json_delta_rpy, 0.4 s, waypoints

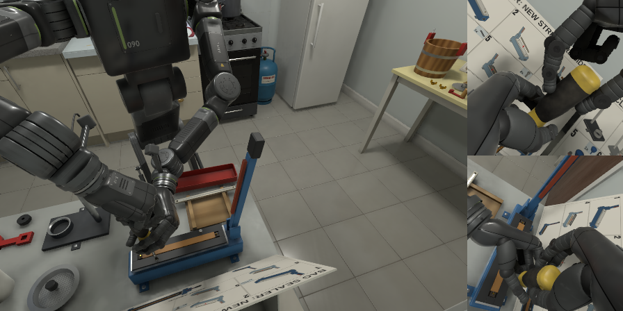R 554 -208 250, -6 -18 -98, 41 89 -19, 25, tips 15 25 125, 24 65 126, 7 64 125, -10 41 57, -22 41 52. L 563 -232 190, 40 -90 -17, -92 -40 0, 8, tips 15 -35 125, 24 -58 125, 7 -58 125, -10 -40 66, -22 -39 60. Base. Camera 877 -176 659, -63 38 -68, 52 85 -1

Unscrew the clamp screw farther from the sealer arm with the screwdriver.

{"right": {"position": {"x": -0.5, "y": 0.8, "z": -1.4}, "rotation": {"roll": 0.2, "pitch": 1.5, "yaw": 53.4}, "grip": 0.10, "thumb": {"thumb_x": 1.0, "thumb_y": 16.6, "thumb_z": -4.0}, "index": {"index_x": -1.5, "index_y": -8.6, "index_z": -2.2}, "middle": {"middle_x": -0.3, "middle_y": -7.0, "middle_z": -2.4}, "ring": {"ring_x": -0.4, "ring_y": 1.3, "ring_z": -0.7}, "little": {"little_x": 0.2, "little_y": 0.4, "little_z": -0.4}}, "left": {"position": {"x": 0.0, "y": -0.1, "z": -0.1}, "thumb": {"thumb_x": -0.2, "thumb_y": 0.5, "thumb_z": 0.2}, "index": {"index_x": 0.0, "index_y": 0.1, "index_z": -0.4}, "ring": {"ring_x": -0.1, "ring_y": -0.1, "ring_z": 0.1}, "little": {"little_x": 0.2, "little_y": 0.0, "little_z": 0.1}}}
